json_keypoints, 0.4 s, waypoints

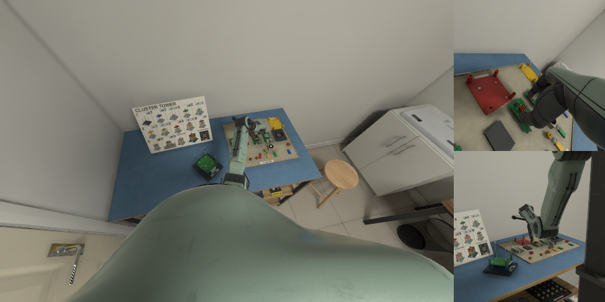R 689 -336 66, 6 -12 -99, 40 -91 14, 25, tips 19 25 149, 20 87 150, 8 52 89, -13 48 80. Base. Camera 97 -14 870, 52 -11 -85, -20 -98 0
{"arm": {"points": [682.0, -321.4, 185.0, 680.2, -315.6, 63.1, 698.3, -356.4, 69.2], "thumb": [19.3, 25.2, 148.7], "index": [19.6, 86.8, 150.3], "middle": [8.2, 52.0, 89.2], "ring": [-13.4, 48.4, 79.6]}, "base": [0.0, 0.0, 0.000]}

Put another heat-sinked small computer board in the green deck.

{"arm": {"points": [685.2, -314.1, 173.8, 689.7, -311.2, 51.8, 689.6, -355.5, 59.0], "thumb": [19.6, 25.6, 148.7], "index": [19.5, 87.5, 150.2], "middle": [7.4, 52.1, 88.9], "ring": [-13.4, 48.3, 79.7]}, "base": [-0.1, 0.0, 0.000]}
